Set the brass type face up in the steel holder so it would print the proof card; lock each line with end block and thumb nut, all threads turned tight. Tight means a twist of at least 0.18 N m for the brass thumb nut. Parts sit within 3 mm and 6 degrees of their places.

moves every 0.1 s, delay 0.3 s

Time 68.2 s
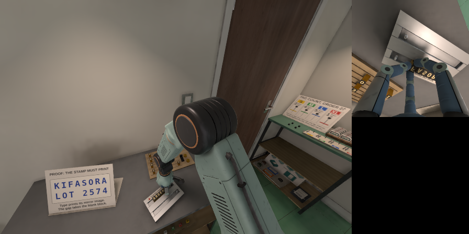C532 R485671339499600501423500436011t500494646i516508645m485508646e513535301

R494500495
R496500496
hold
hold
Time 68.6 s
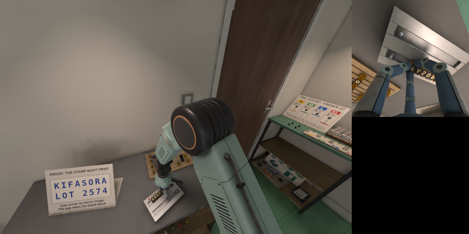C532 R482671338499600501423500436011t500494646i516508645m485508646e511535300

hold
Rt500503498i494497497m507497496
Rt500499500i499500500m501500500
Rt500498500i502501500m498501500
Rt500496500i503502500m497502500
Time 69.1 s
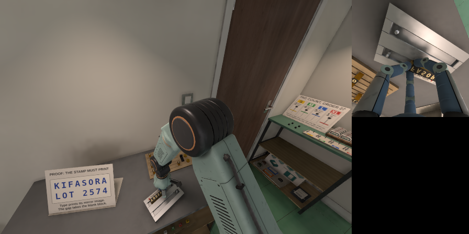C532 R482671337499600501423500436011t500494646i516508645m485508646e511535300

Rt500486500i507505500m493504500
Rm494504500
Rt500491501i502503501m498502501
Ri497499501m502500501
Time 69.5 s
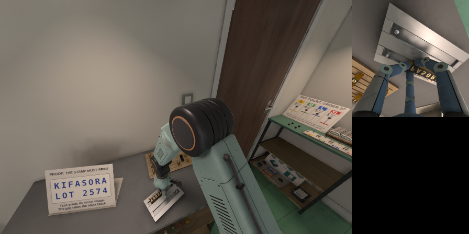C532 R482671337499600501423500436021t500487646i520510646m481510646e511535300

Rm503499500
Rt500499500
hold
hold
